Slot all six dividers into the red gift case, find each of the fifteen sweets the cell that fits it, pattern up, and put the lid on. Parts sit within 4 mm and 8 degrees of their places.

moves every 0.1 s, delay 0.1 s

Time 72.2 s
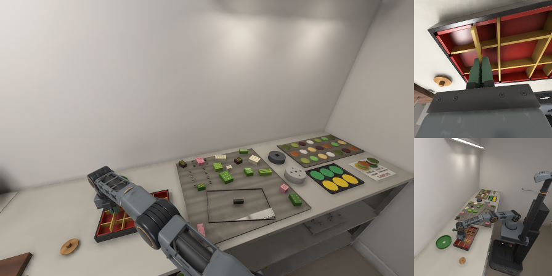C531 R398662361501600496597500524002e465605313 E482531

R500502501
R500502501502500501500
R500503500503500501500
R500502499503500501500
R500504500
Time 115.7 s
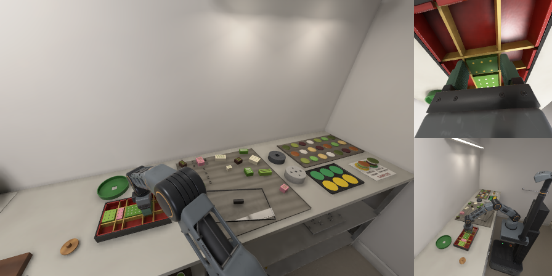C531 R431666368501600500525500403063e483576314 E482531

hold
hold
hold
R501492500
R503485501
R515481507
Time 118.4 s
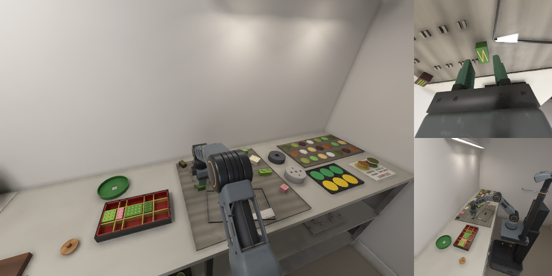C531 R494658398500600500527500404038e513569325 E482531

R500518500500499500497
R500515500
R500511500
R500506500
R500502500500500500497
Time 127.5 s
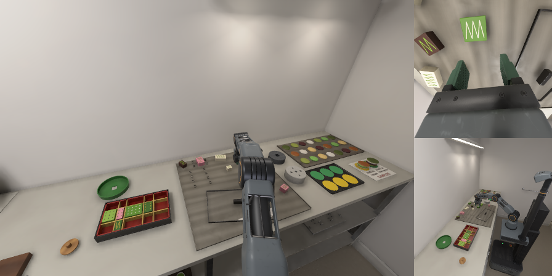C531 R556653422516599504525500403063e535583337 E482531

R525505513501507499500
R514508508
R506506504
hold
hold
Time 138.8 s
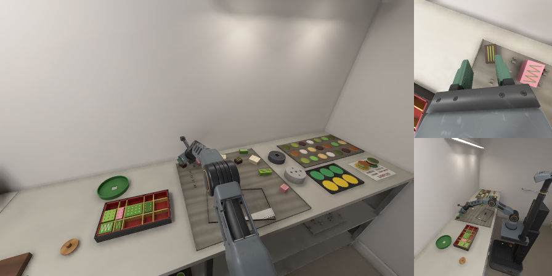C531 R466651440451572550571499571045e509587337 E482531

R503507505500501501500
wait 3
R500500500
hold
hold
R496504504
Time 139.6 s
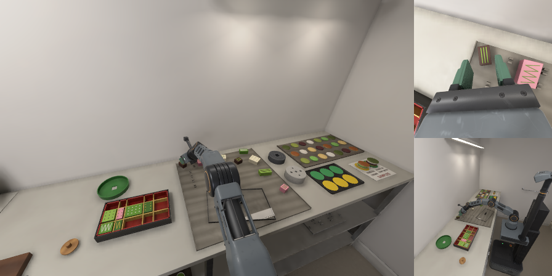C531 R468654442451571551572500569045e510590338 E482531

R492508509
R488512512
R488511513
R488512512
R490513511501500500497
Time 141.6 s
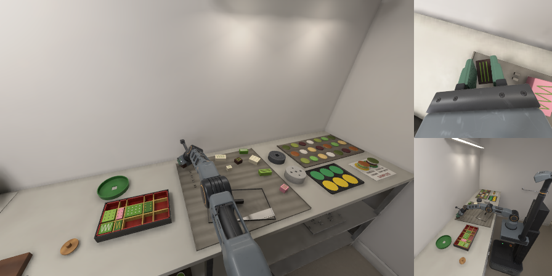C531 R461662449451571551573500569029e507610343 E482531

R495467494500499500500
R484469482499495500500
R472476470499490499500
R462487459499485498500
R457495453498482498500
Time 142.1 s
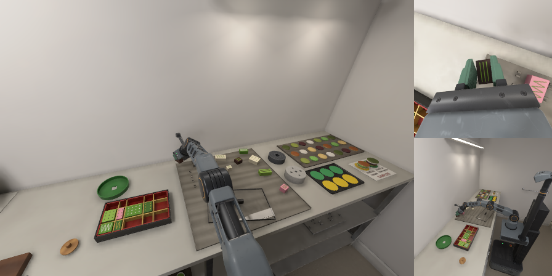C531 R454648443448571548568500574029e505597339 E482531

R455500451498481498500
R455500451499480498500
R455500450499480498500
R455500451499480499500
R455500451499480500500
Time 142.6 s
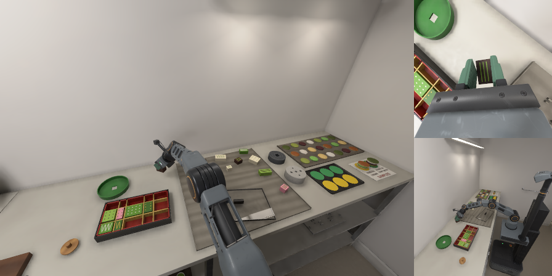C531 R431647419438574527540500592029e497586331 E482531

R456500451500480500500
R456499451500481501500
R456499450500481502500
R456500451500481502500
R456501452500481503500
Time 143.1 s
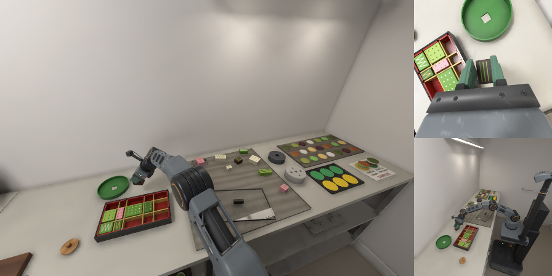C531 R407647394432574504506500600029e487585325 E482531

R458501454499482503500
R463503458499484502500
R473509469500488502500
R483516481500493501500
R492518491
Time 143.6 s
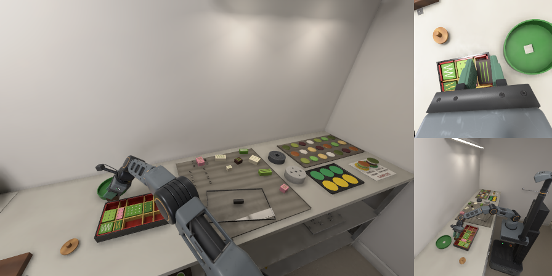C531 R387648372432571484476500597029e477591321 E482531

R497515496
R499508499
R500503500
hold
hold
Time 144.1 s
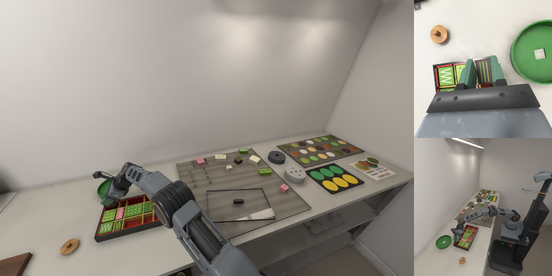C531 R384655370432571482474500597029e475595320 E482531

hold
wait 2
R501504500
R502507500
R502510501
R501510501
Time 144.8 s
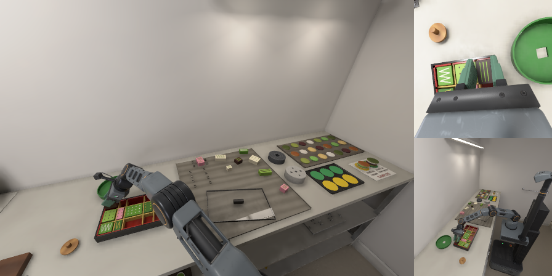C531 R385656370432571482474500597029e475595321 E482531

R501511500
R500509500
R500505500
hold
hold
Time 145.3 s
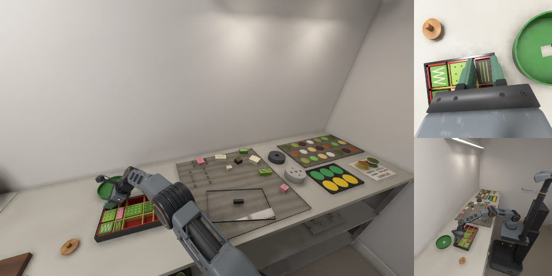C531 R385661370432571482474500597029e475597321 E482531

hold
R500500500500500500506
hold
hold
hold
hold
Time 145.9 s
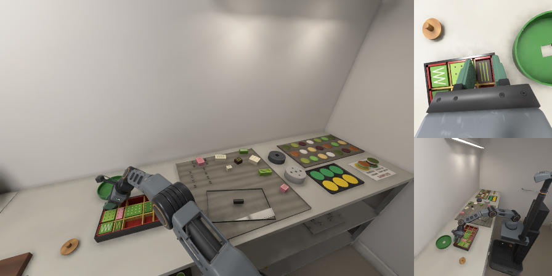C531 R385661370432571482474500597035e475597321 E482531

hold
R503493501
R509487503
R523486507503497499500
R538491511506494497500
R551495515510491495500
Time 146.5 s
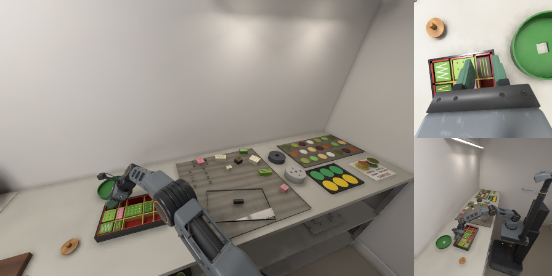C531 R389657371432571482473499596035e478592321 E482531

R559498518513489494500
R563500519514488494500
R564500520514488494500
R564500520514489495500
R563500520514489496500
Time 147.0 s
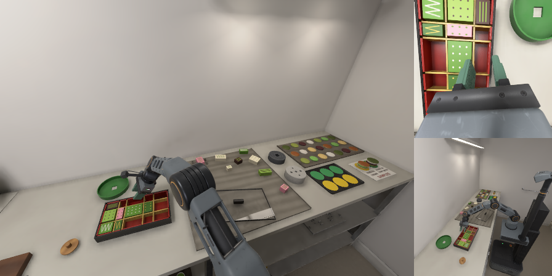C531 R419655379442581487455482588035e490578322 E482531

R563500520514489496500
R563499521513490495500
R564499521512491495500
R564499520511491494500
R564500520511491493500
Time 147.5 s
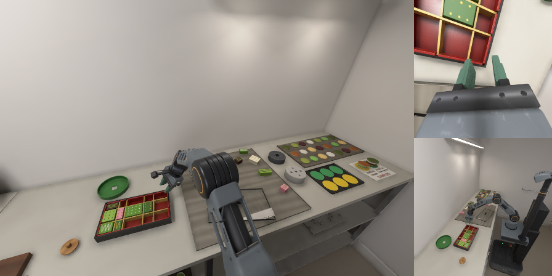C531 R452655388450587497439468572035e505569322 E482531

R563500520510491493500
R564500520509491493500
R564499521509492492500
R563499520509492492500
R563499520510492492503
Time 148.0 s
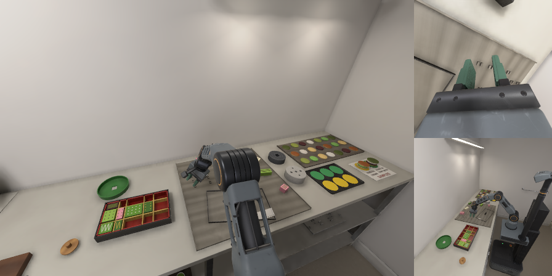C531 R485655398461592505424465555035e517566323 E482531

R563499521510491492500
R564499521509491492507
R563499520508491492500
R563499520508491492515
R563499520507490491500
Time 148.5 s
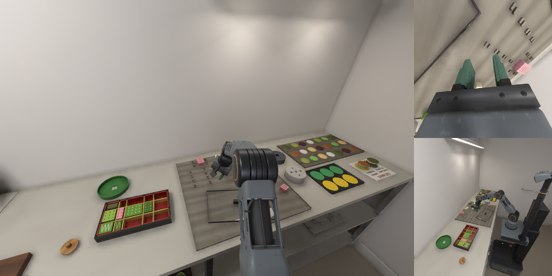C531 R518654407472595514412469537042e529566325 E482531

R563499520507490490510
R563499520507490490500
R563498520507489490511
R564498520506489490500
R563499520507489490511
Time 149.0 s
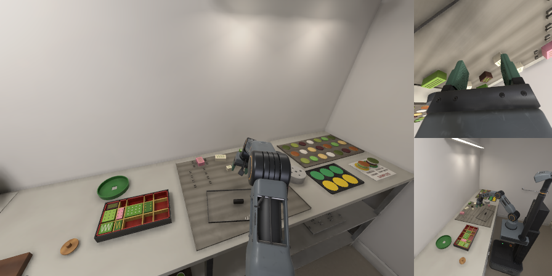C531 R551653416485596522403481516069e541573329 E482531

R562499520508488490500
R560498519508488491507
R553499517507490492500
R543502515506492494500
R528506510504495496500
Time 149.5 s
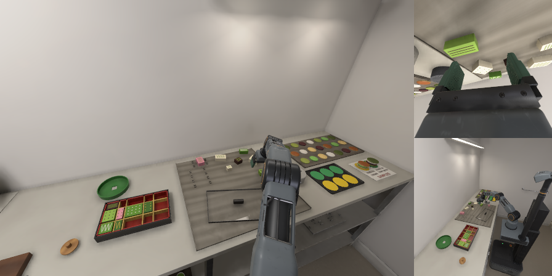C531 R582653425495595531400496495086e553585333 E482531

R515508506
R506506503
hold
R500500500
hold
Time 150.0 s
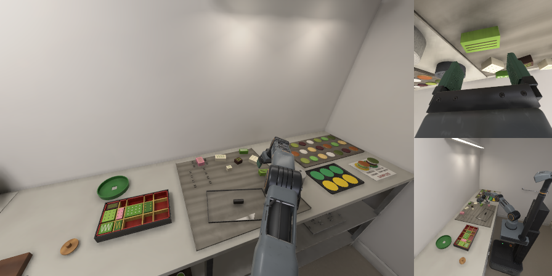C531 R591656428497594534401500490086e557592335 E482531

hold
hold
R500507498495500499500
R500514497490500499500
R499520496488500499500
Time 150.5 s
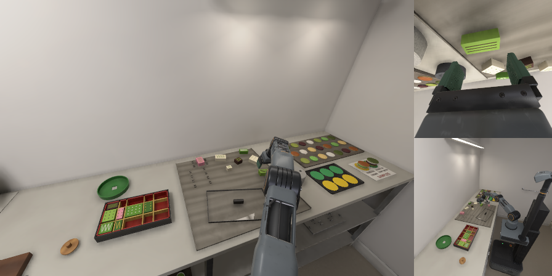C531 R591657427497595530401500490086e557593336 E482531

R500520496489500499497
R500516497493500499496
R500513499497500499500
hold
R499502500
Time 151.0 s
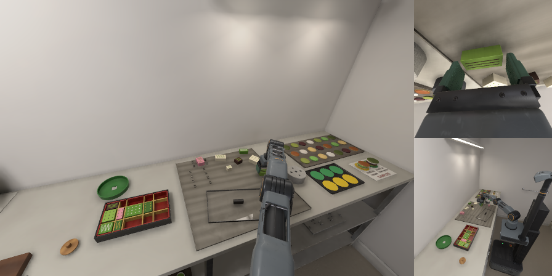C531 R591665426498599517400500490082e558608340 E482531

R500500501500500500497
R500500500
R500500500500500500497
hold
R500500500500500500497
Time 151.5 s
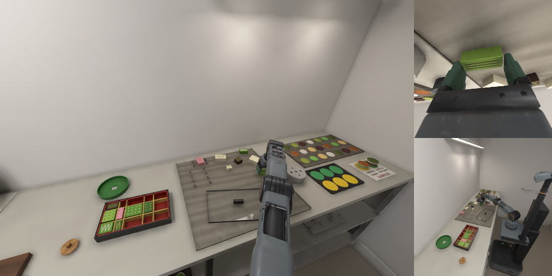C531 R591665426499599517401500490076e558608340 E482531

hold
R500500500500500500497
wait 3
R500500500500500500497
R500500500500500500496
R500500500500500500508
